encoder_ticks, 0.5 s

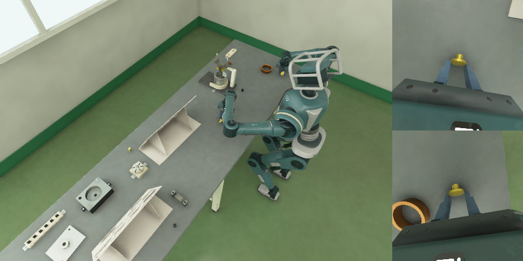R joints 35 98 -45 125 -102 87 127, 307 -461 23, -2 -24 -97, -100 10 -1, 33. L joints 92 42 -98 105 -99 95 143, 456 214 24, 5 24 -97, 98 -18 0, 33. Torso joints 278. Base. Camera -46 1217 1409, 35 -47 -81, -82 -58 -1
2444,3160,1541,3466,889,3035,3492,33,3098,2523,934,3244,926,3127,3677,33,278,0,0,2048

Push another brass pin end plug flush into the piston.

2477,3177,1591,3469,944,3096,3469,24,3138,2525,964,3246,967,3172,3668,24,278,0,0,2048
